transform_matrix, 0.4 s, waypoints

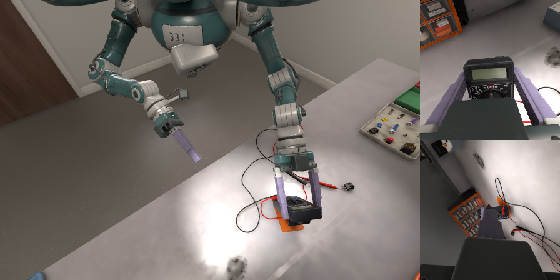R 447 93 134, 55 70 -45, -69 8 -72, 0. L 534 361 90, 78 23 -58, 28 -96 0, 69. Camera 723 196 562, -61 -14 -78, -17 98 -5
right matrix: 0.469 -0.691 0.550 0.447 -0.707 0.080 0.703 0.093 -0.530 -0.719 -0.451 0.134; gripper: 0.000
left matrix: 0.553 0.283 0.783 0.534 0.162 -0.959 0.233 0.361 0.817 -0.002 -0.576 0.090; gripper: 0.069

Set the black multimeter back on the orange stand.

right matrix: 0.469 -0.691 0.550 0.447 -0.707 0.080 0.703 0.093 -0.529 -0.719 -0.451 0.134
left matrix: 0.542 0.366 0.757 0.541 0.213 -0.930 0.298 0.369 0.813 0.000 -0.582 0.089; gripper: 0.059
